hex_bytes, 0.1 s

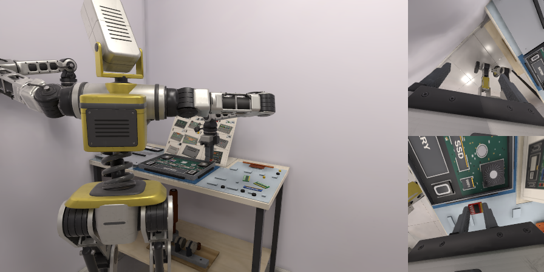R 35 344 1124, 0 100 0, 46 0 89, 29. L -614 133 1109, 0 100 0, 99 0 15, 110. Base. Camera 427, 1 20 98, 100 -3 0

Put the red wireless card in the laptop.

8A77E18667FF7FA80CD3C800800800800800800000800800800
